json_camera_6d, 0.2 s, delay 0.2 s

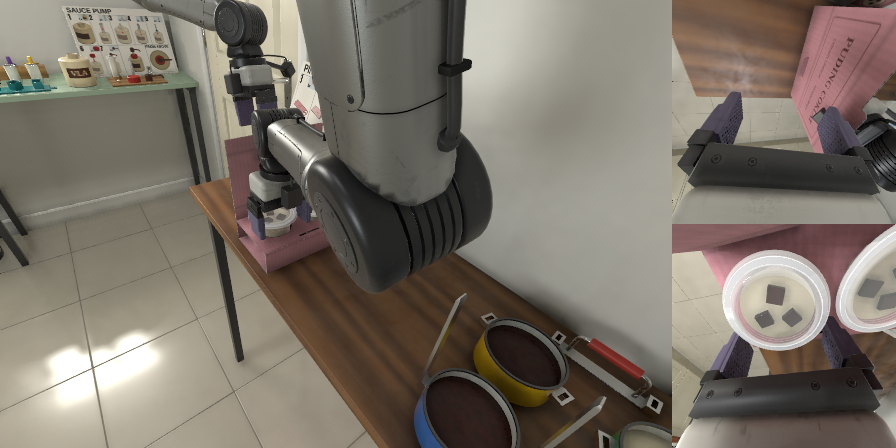R -103 -6 600, -8 80 59, 78 -32 53, 87. L -165 -216 662, 6 90 44, 62 31 -72, 94. Base. Camera 441, 8 -80 -59
{"right": {"position": [-0.103, -0.006, 0.600], "rotation": [-0.616, -0.506, 0.604, 0.784, -0.318, 0.533], "gripper": 0.087}, "left": {"position": [-0.165, -0.216, 0.662], "rotation": [0.782, -0.318, 0.536, 0.620, 0.312, -0.720], "gripper": 0.094}, "base": [0.000, 0.000, 0.000]}

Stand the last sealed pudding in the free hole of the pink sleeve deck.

{"right": {"position": [-0.105, 0.004, 0.607], "rotation": [-0.615, -0.509, 0.602, 0.784, -0.319, 0.532], "gripper": 0.072}, "left": {"position": [-0.165, -0.216, 0.662], "rotation": [0.782, -0.318, 0.536, 0.620, 0.312, -0.720], "gripper": 0.094}, "base": [0.000, 0.000, 0.000]}
